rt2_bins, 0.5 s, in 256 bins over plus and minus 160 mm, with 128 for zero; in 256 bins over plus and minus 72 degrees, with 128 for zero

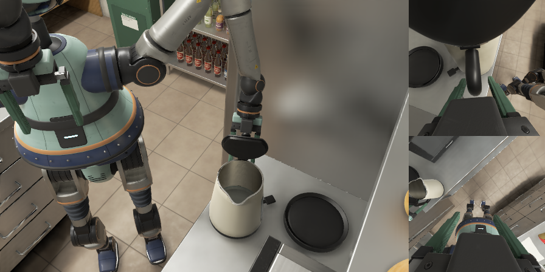R 345 45 1383, 0 0 -100, 0 -100 0, 80. L 254 456 1026, 46 -21 -86, -40 -92 1, 52. Camera 816 215 1829, -64 15 -75, 23 97 0

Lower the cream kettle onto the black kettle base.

0 128 128 128 128 128 128 0 152 118 123 128 129 128 128
